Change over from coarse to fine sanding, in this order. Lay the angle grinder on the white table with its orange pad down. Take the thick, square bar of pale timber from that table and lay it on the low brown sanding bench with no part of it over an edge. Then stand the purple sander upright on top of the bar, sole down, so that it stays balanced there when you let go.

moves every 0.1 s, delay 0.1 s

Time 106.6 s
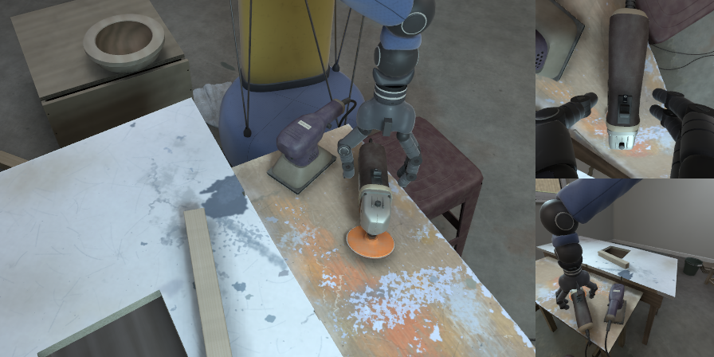C550 R556728442497597478599500489090t500443677i515555678m485555678e468584463

R500517497
R501509498
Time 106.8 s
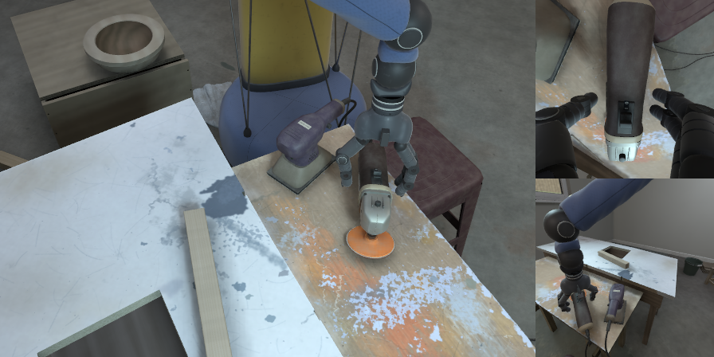C550 R555733441498597478599500489090t500443677i515555678m485555678e468588463

R500505499
R500502500
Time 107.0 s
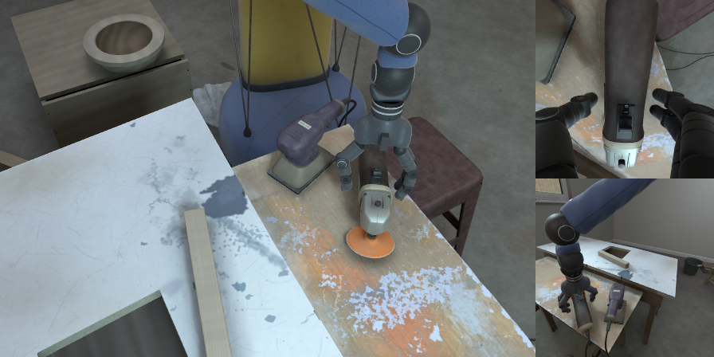C550 R555734441498597478599500490090t500443677i515555678m485555678e468589463

R500500501500501500500
hold
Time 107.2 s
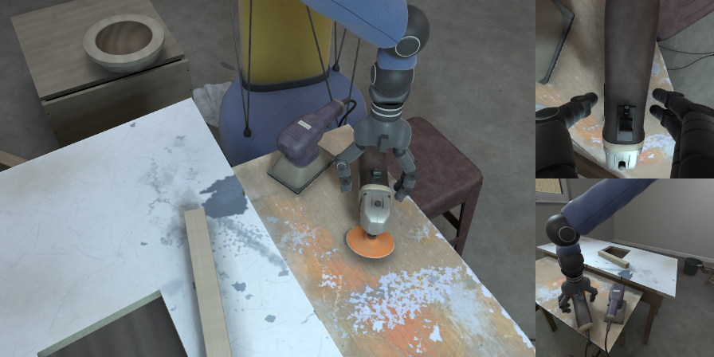C550 R555735441498597478599500489090t500443677i515555678m485555678e468589463

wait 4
R501498500
hold
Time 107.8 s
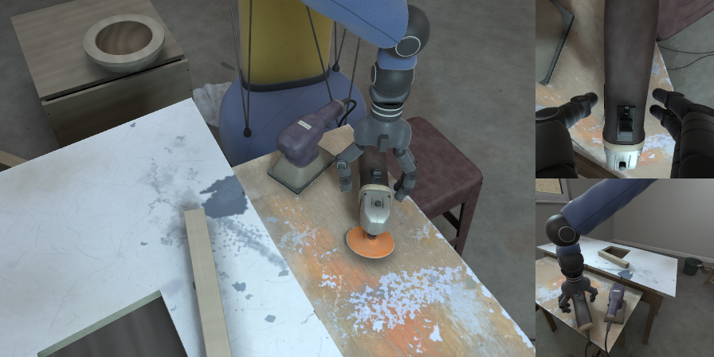C550 R555734441497597478599500489090t500443677i515555678m485555678e468589463

R501498501
hold
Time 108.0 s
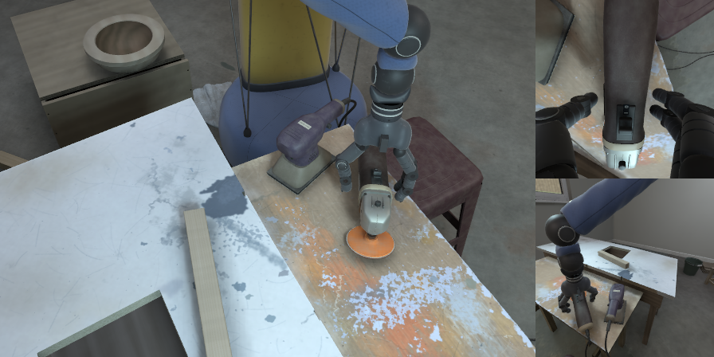C550 R556734440497597478599500489090t500443677i515555678m485555678e468589463

hold
Rt500508500i500492500m500492500
Rt500512500i500488500m500488500
Rt500512500i500488500m500488500
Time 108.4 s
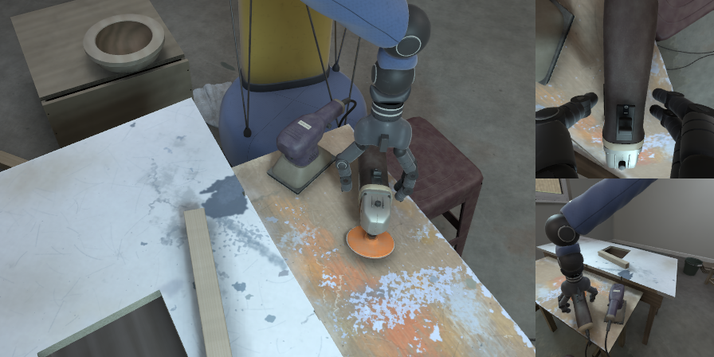C550 R556734440497597478599500489083t500447677i515552678m485552678e468589463

Rt500512500i500488500m500488500
Rt500512500i500488500m500488500
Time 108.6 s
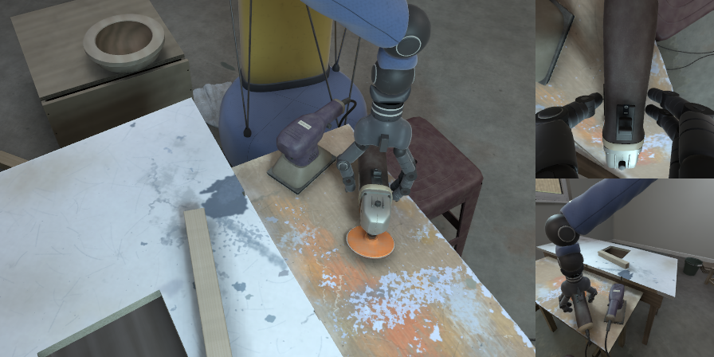C550 R556734440497597478599500489067t500454677i515544678m485544678e468589463

Rt500512500i500488500m500488500
Rt500501500i500499500m500499500
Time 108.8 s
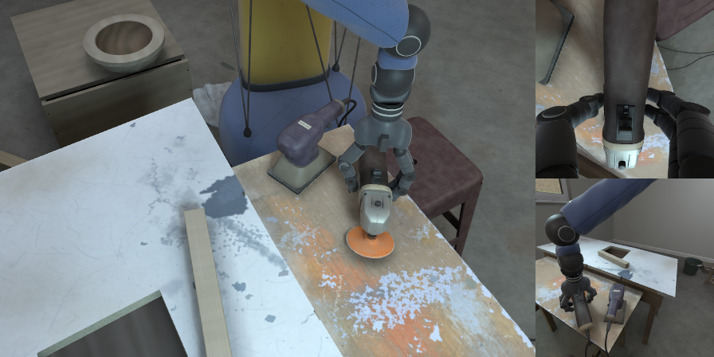C550 R556734440497597478599500489058t500459677i515539679m485540679e468589463

Rt500512497i500492498m500491498
Rt500524492i500483495m500482495
Rt500533489i500475493m500474493
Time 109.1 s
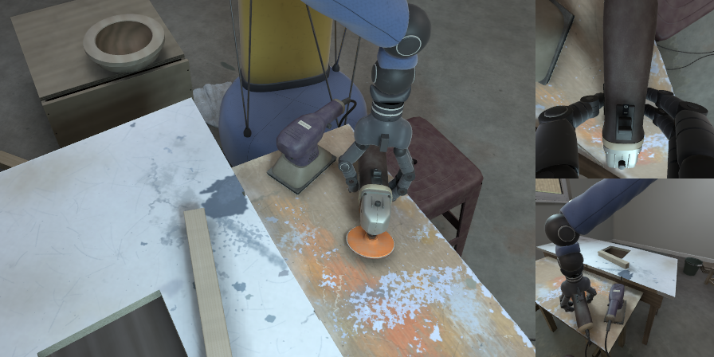C550 R556734440497597478599500489058t500459677i515539679m485540679e468589463

R500497501
R500494501t500532489i500474493m500473493
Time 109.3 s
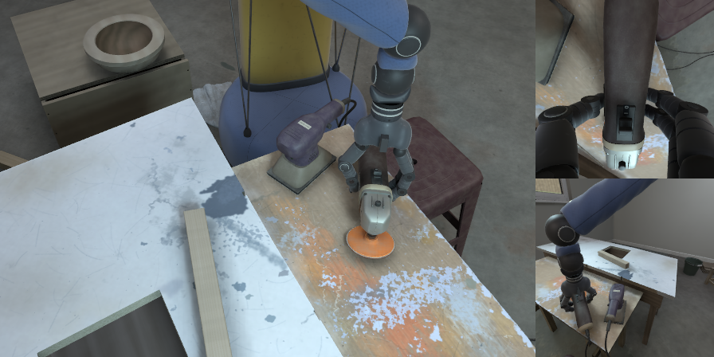C550 R555734440497597478599500489056t500461676i515538678m485540678e468589463

R501488501
R501480501
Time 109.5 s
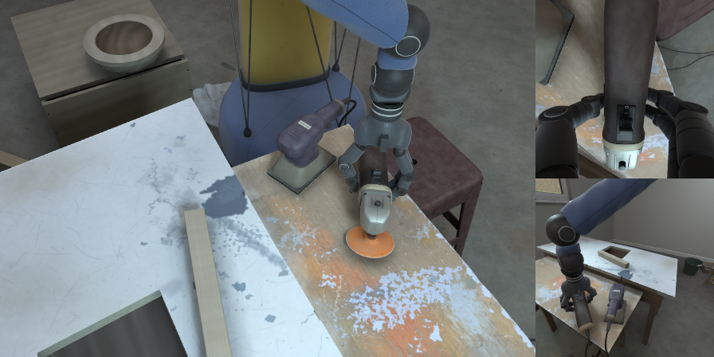C550 R555734441497597478599500489056t500461676i515538678m485539678e468589463

R501469500
R501457501e496477501
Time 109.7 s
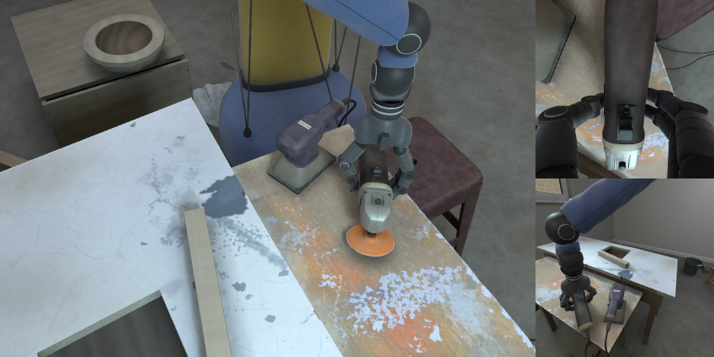C550 R555731440498597478599500489056t500461676i515539678m485540678e467586463

R501456501e494473502
R501459501e496478502
